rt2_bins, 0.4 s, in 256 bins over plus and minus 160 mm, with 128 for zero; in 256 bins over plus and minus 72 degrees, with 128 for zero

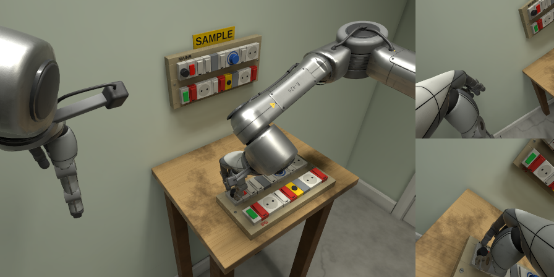R 527 34 60, 0 -1 -100, 99 -12 0, 12, tips 15 31 134, 18 70 135, 7 48 69, -11 46 62. L 502 365 315, 0 0 -100, -100 0 0, 104, tips 9 10 133, 25 -112 135, 6 -113 135, -11 -113 131. Base. Camera 140 355 605, 67 -43 -60, -56 -83 -2

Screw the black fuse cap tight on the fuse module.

0 126 128 128 128 128 196 220 128 127 129 127 129 128 127 128 133 128 127 133 128 128 128 128 128 128 0 128 128 128 128 128 128 128 128 128 128 128 128 128 128 128
